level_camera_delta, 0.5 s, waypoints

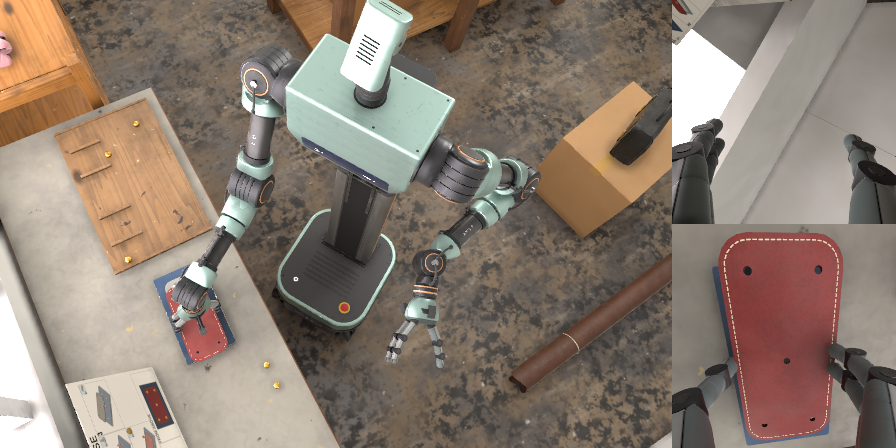R -290 1623 339, -8 100 -4, -88 -9 -46, 98, tips 0 -59 146, 12 56 147, -12 56 147. L 289 1368 191, -14 23 -96, 89 45 -2, 126, tips 0 75 145, 12 -74 147, -12 -74 147. Base. Camera 2539, 6 93 36, 100 -7 0

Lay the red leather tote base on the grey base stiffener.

R484507529501499501485t500519501i500485501m500485501 L500500500500500500500 B500500500
